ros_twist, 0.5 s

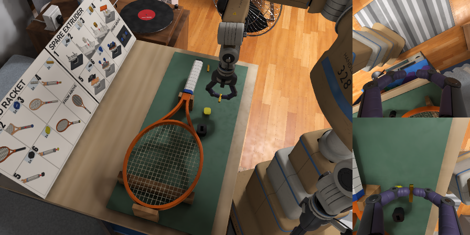R 354 -294 66, 2 2 -100, -88 48 -1, 4, tips 0 -11 130, 0 10 130. L 329 248 179, 0 0 -100, 82 57 0, 18, tips 0 18 130, 0 -17 130. Base. Camera 696 386 975, -14 -56 -82, -97 23 0

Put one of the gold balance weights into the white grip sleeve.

right_twist: {linear: {x: -0.081, y: -0.260, z: 0.001}, angular: {x: 0.04, y: -0.01, z: -0.01}}
right_gripper: {position: 0.000}
right_thumb: {thumb_x: 0.000, thumb_y: 0.000, thumb_z: 0.000}
right_index: {index_x: 0.000, index_y: 0.000, index_z: 0.000}
left_twist: {linear: {x: 0.000, y: -0.001, z: 0.000}, angular: {x: 0.00, y: 0.00, z: 0.00}}
left_gripper: {position: 0.018}
left_thumb: {thumb_x: 0.000, thumb_y: 0.000, thumb_z: 0.000}
left_index: {index_x: 0.000, index_y: 0.000, index_z: 0.000}
cmd_vel: {linear: {x: 0.000, y: 0.000}, angular: {z: 0.000}}
